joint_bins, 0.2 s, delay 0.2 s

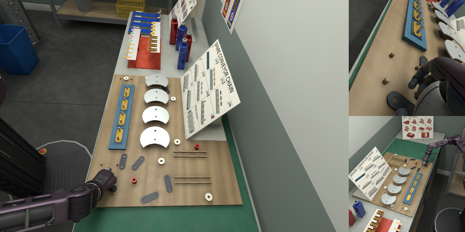R joints 97 82 -121 85 133 -51 -73, 414 -395 845, -5 3 -100, 58 82 0, 20, tips 13 17 90, 14 62 91, 5 37 62, -8 34 55, -18 33 50. Torso joints 624. Base. Camera 524 -642 1527, 27 56 -78, 94 -32 11

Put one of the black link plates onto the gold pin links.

126 127 128 127 130 130 125 63 128 128 128 128 128 128 128 128 128 128 128 128 128 128 128 128 128 128 128
